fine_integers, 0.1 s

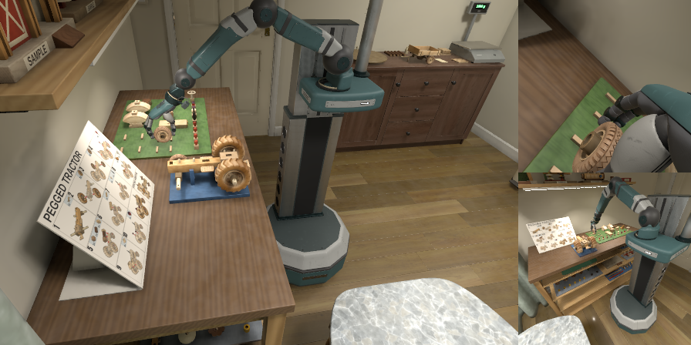R 79 -687 928, 0 3 -100, 1 -100 -3, 63, tips 15 8 125, 23 86 126, 6 86 125. Base. Camera 1218 -548 1560, -79 18 -59, 19 98 4
7918,-68701,92806,-31083,-102,6,6304,1519,824,12453,2343,8644,12572,625,8612,12517,0,0,0

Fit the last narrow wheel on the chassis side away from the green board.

8856,-67281,95602,-29687,-103,-136,4804,1537,2395,12354,2277,7823,12563,623,7730,12409,1,0,0
